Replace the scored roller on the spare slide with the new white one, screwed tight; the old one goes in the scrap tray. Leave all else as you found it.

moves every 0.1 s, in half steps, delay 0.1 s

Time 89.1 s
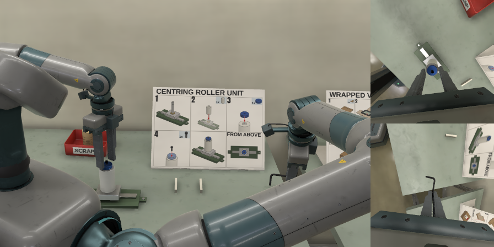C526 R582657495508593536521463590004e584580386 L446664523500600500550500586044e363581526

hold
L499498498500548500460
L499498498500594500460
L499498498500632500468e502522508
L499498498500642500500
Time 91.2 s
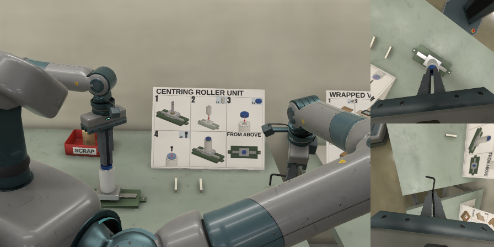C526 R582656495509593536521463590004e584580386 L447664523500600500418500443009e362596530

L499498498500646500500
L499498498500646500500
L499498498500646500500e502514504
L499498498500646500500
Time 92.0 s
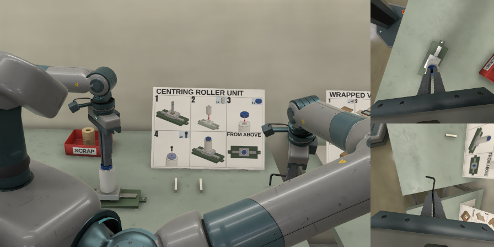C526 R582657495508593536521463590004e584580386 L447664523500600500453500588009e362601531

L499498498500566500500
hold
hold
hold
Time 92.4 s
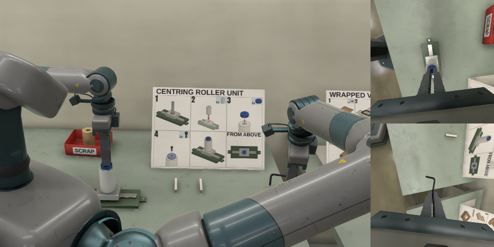C526 R582657495508593536521463590004e584580386 L447664523500600500500500600009e362603532

hold
L499498498500454500510
L499498498500406500508e497490499
L499498498500368500500
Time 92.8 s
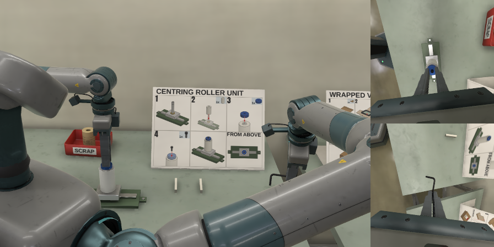C526 R582657495508593536521463590004e584580386 L447664523500600500489500599019e362603532

L496498497500356500500
L499498498500354500500e499484498
L497498499500354500500
L497498499500354500500
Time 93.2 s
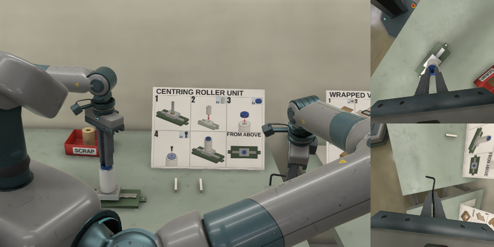C526 R582657495508593536521463590004e584580386 L447664523500600500420500560017e362601531

L499498498500352500500e501484497
L499498498500352500500
L499498498500352500500
L499496498500354500500
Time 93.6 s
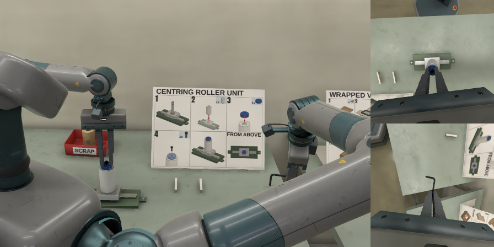C526 R582657495508593536521463590004e584580386 L447664523500600500402500479017e362597531

L498498496502354499500e501484497
L499498498502354499500
L497498499502354499500
L497498499500352500500e503482496
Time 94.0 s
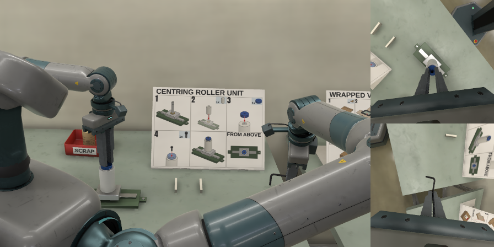C526 R582656495508593536521463590004e584580386 L447664523500600500451500413017e362595530

L497498499500352500500
L499498498500352500500
L499498498500354500500e503482496
L499498498500354500500
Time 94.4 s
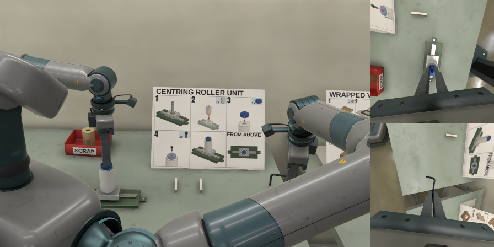C526 R582657495508593536521463590004e584580386 L447664523500600500533500406017e362592530

L499496498500354500500
L497498499500354500500e504476494
L497498499502354499500
L499498498502352499500
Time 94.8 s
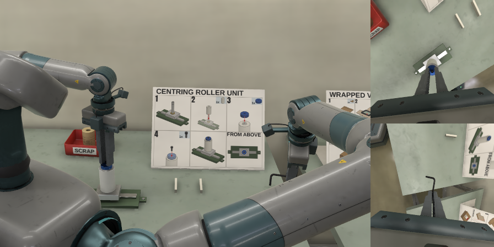C526 R582657495508593536521463590004e584580386 L447664523500600499593500462017e362589529

L498498496500352500500
L499498498500352500500e509480495
L497498499498354501500
L499498498500356500500
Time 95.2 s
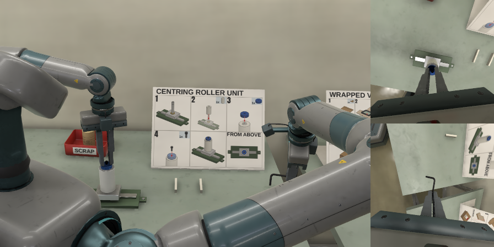C526 R582656495508593537521463590004e584580386 L447664523500600500589500545017e362585528

L499498498500388500500
L499498498500432500500
hold
hold
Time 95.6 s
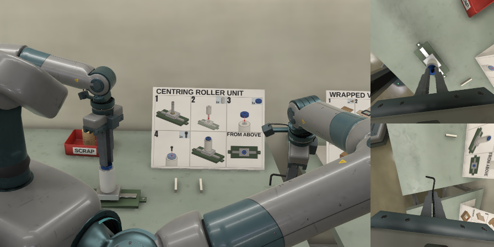C526 R582657495508593537521463590004e584580386 L447664523500600500548500588017e363582527

hold
hold
L498498496500548500484e505502502
L498498496500596500500
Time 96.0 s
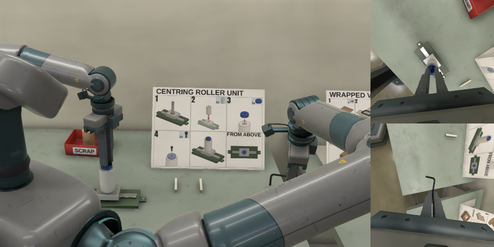C526 R582657495508593536521463590004e584580386 L447664523500600500548500588017e363582527

L498498496500632500500
L498498496500644500500
L498498496500646500500e502524508
L498498496500648500500
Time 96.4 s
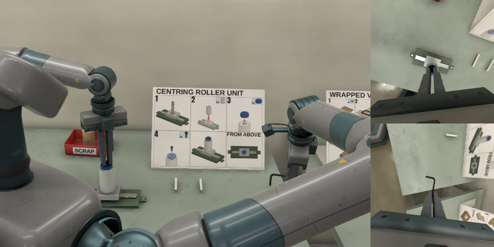C526 R582657495508593536521463590004e584580386 L447664523500600500594500535009e362584528

L498498496500646500500
L498498496500646500500e501522506
L499498498499646498500
L499498498499648498500
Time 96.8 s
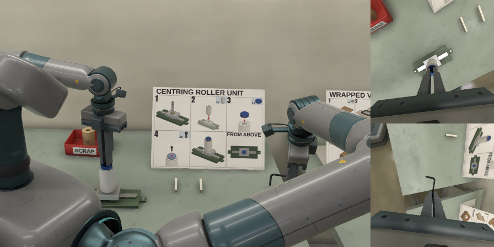C526 R582657495508593536521463590004e584580386 L447664523500600500588500452009e362588529

L499498498500648500500e501522506
L498500496500648500500
L498500496500646500500
L498500496500646500500e503518505
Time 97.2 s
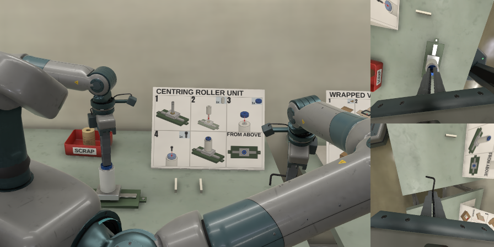C526 R582656495509593536521463590004e584580386 L447664523500600500522500402009e362591529

L498500496500646500500
L498500496500648500500
L498500496498648501500e503520505
L498500496498648501500
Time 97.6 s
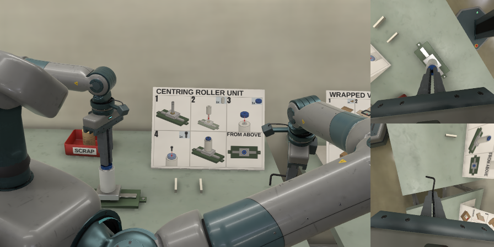C526 R582657495508593536521463590004e584580386 L447664523500600501441501419009e362594530

L498500496498646501500
L498500496498646501500e505518504
L498500496500646500500
L498500496500646500500
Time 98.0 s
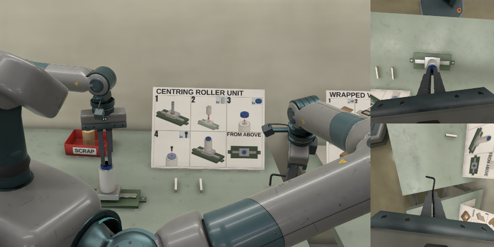C526 R582657495508593536521463590004e584580386 L447664523500600500400500491009e362598531

L498500496500648500500e506516504
L498500496500648500500
L498500496500648500500
L498500496500646500500e506516504
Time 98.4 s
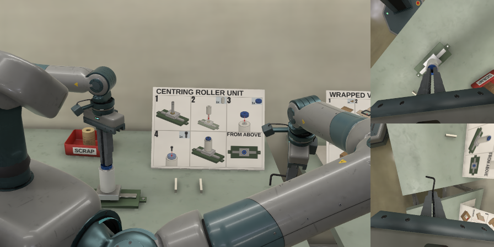C526 R582657495508593536521463590004e584580386 L447664523501600500427500569009e362600531

L498500496500644500500
L498500496500612500500
L498500496500568500500
hold
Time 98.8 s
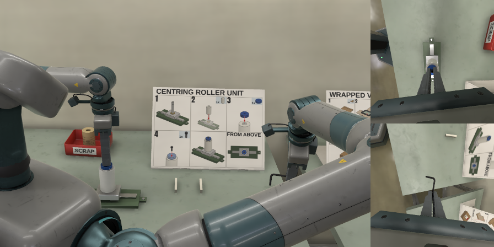C526 R582657495508593536521463590004e584580386 L447664523501600500494500600009e362603532

hold
hold
hold
L498500496500452500510
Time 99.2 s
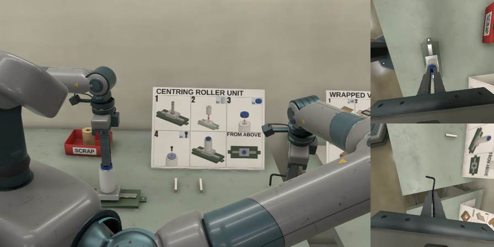C526 R582657495508593536521463590004e584580386 L447664523500600500501500600009e362603532

L498500496500404500507e504486498
L497498499500366500500
L497496499500356500500
L499496498500354500500
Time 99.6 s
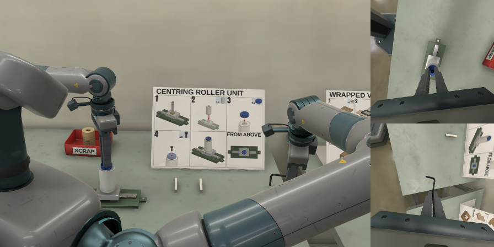C526 R582657495508593536521463590004e584580386 L447664523500600500451500587016e362601531

L499498498498354501500e502488499
L499498498500354500500
L497498499500354500500
L499498498500354500500e501482497
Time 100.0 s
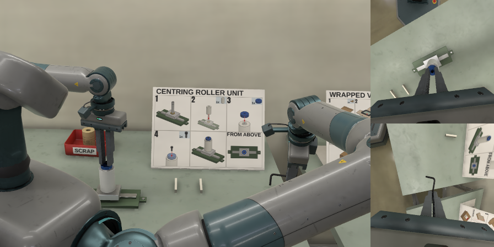C526 R582657495508593536521463590004e584580386 L447664523500600500402500522016e362599531

L499498498500352500500
L499498498500352500500
L499498498500352500500e501484497
L499498498500354500500
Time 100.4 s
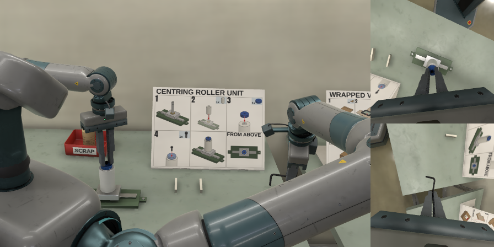C526 R582657495508593536521463590004e584580386 L447664523500600500419500441016e362596530

L497498499500354500500
L497498499500354500500e501484497
L497498499502352499500
L499498498502352499500
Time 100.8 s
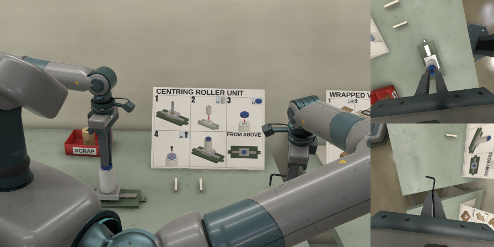C526 R582656495508593537521463590004e584580386 L447664523500600499491499400016e362594530

L499498498500354500500e503482496
L499498498500354500500
L499498498500354500500
L497498499500352500500e506480495
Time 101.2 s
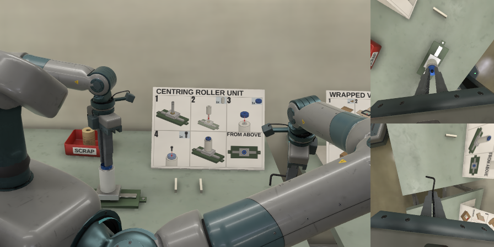C526 R582657495508593536521463590004e584580386 L447664523500600500569500428016e362590529

L497498499500352500500
L497496499500354500500
L498498496500354500500e506478495
L499498498500354500500
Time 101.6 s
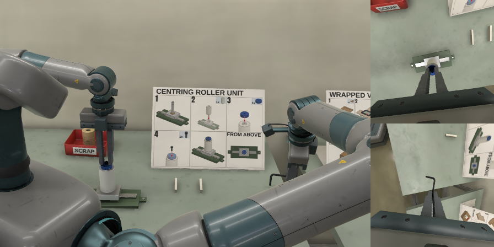C526 R582657495508593536521463590004e584580386 L446664523500600499600500504016e362587528

L499498498500354500500
L499498498501354502500e508476494
L499498498501386502500
L499498498500432500500
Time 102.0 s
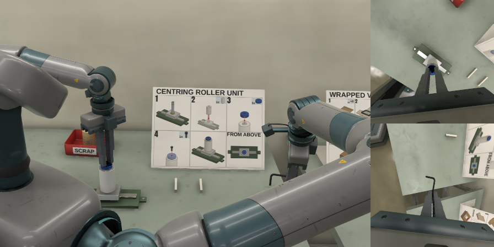C526 R582657495508593536521463590004e584580386 L447664523500600500564500577016e362583527

hold
hold
hold
hold
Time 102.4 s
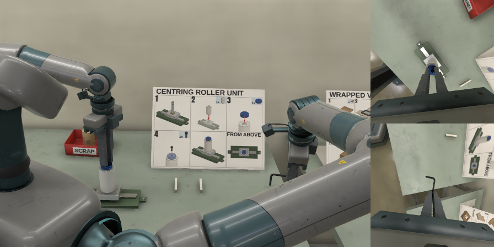C526 R582657495508593536521463590004e584580386 L447664523500600500547500588016e363581526

L499498498500548500484
L499498498500594500500
L497500499500632500500e502522508
L496500497500644500500
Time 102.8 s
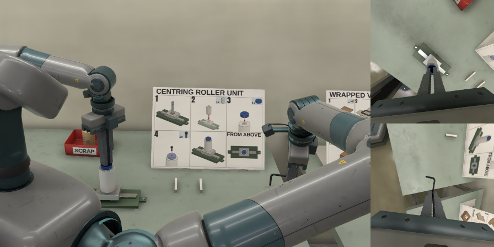C526 R582657495508593536521463590004e584580386 L447664523500600500572500570009e362583527

L496500497500648500500
L496500497500648500500
L499500498500648500500e502522508
L499500498500646500500
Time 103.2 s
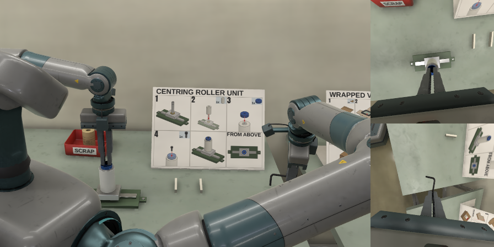C526 R582657495508593536521463590004e584580386 L447664523500600500600500492009e362587528

L499500498500646500500
L499500498500646500500e501522506
L499500498499646498500
L499500498499646498500
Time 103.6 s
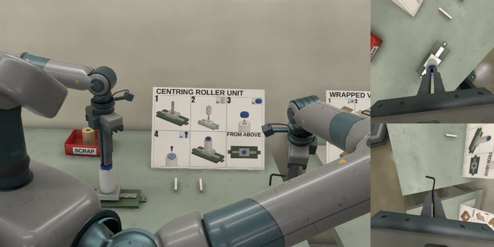C526 R582657495508593536521463590004e584580386 L447664523500600500560500420009e362590529

L499500498499648498500e500520504
L498500496500648500500
L498500496500648500500
L498500496500646500500
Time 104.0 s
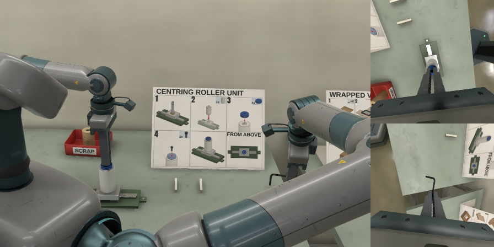C526 R582657495508593536521463590004e584580386 L447664523500600500480500402009e362593530

L498500496500646500500e503520505
L498500496500646500500
L498500496498648501500
L498500496498648501500e505518504
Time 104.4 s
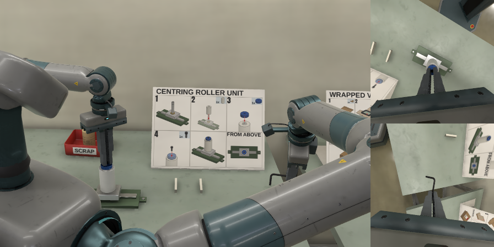C526 R582656495509593536521463590004e584580386 L447664523500600501413500450009e362596530

L498500496498648501500
L498500496500646500500
L498500496500646500500e506516504
L498500496500646500500
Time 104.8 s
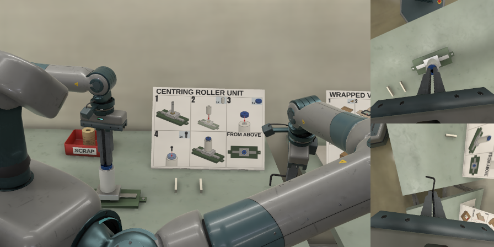C526 R582657495508593536521463590004e584580386 L447664523500600500405500533009e362599531

L498500496500646500500
L498500496500648500500e506518504
L498500496500646500500
L498500496500614500500
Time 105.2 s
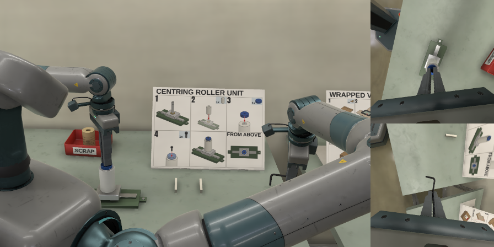C526 R582657495508593536521463590004e584580386 L447664523501600500462500592009e362602531

L498500496500566500500
hold
hold
L496500497501502502500
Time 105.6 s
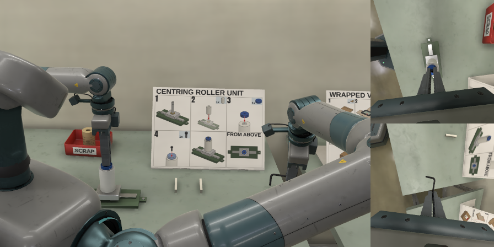C526 R582657495508593536521463590004e584580386 L447664523501600500500500600009e362603532

hold
hold
L496500497500452500510e502492499
L496500497500404500508
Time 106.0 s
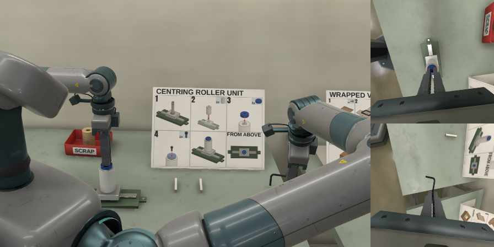C526 R582657495508593536521463590004e584580386 L447664523500600500501500600009e362603532

L498500496500366500500
L499496498500356500500e504484498
L499496498500354500500
L500496500500354500500
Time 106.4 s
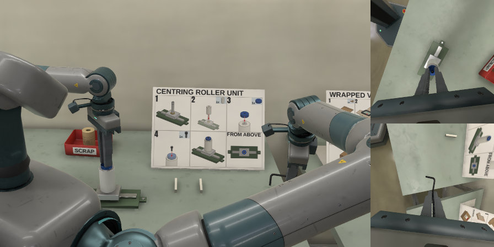C526 R582657495508593536521463590004e584580386 L446664523500600500434500575017e362601531

L499498498500354500500e504484498
L499498498500354500500
L499498498499352498500
L499498498499352498500e501486497
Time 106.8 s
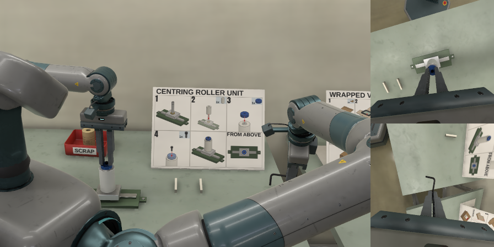C526 R582656495509593536521463590004e584580386 L447664523499600500400499501017e362598531

L497498499500352500500
L497498499500354500500
L499498498500354500500e501484497
L499498498500354500500
